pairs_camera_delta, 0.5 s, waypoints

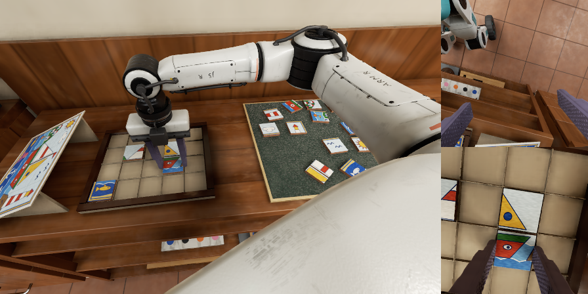R -135 43 531, 0 65 76, 99 -9 8, 55. L -416 175 92, 0 64 77, -87 38 -32, 128. Base. Head -30 50. Camera 466, 0 -64 -77

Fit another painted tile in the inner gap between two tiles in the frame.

R: position x=+2 y=-3 z=-4 grip=+15 | L: position x=+0 y=+1 z=-1 | base forward=+0 left=+0 turn_left=+0.0 | head pan=+0.1 tilt=-0.1
